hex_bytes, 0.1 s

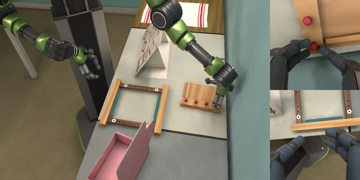R -240 819 824, 49 87 -9, -23 3 -97, 40, tips 0 -29 145, 12 28 147, -12 28 146. L 341 961 717, -5 100 -8, 53 10 84, 16, tips 0 17 145, 12 -16 146, -12 -16 146. Base. Camera 1008, -5 76 65, 100 6 0

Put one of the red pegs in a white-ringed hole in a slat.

800800800800800800AE18008008008008008008008008007FB803811800800800EC08007EE80580081080080080E800800800800
